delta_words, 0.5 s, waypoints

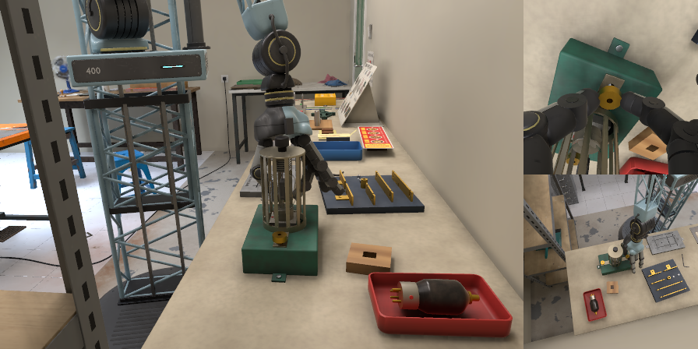R 40 293 775, 5 98 -17, 98 -1 21, 20, tips 0 -24 175, 30 95 176, 0 20 177, -30 102 174. Base. Camera 380, -1 31 95, 100 5 0

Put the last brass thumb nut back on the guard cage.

R left 1 down 7 tipaway 0 close 15t500507498i500500500m500488496r500505496 B500500500
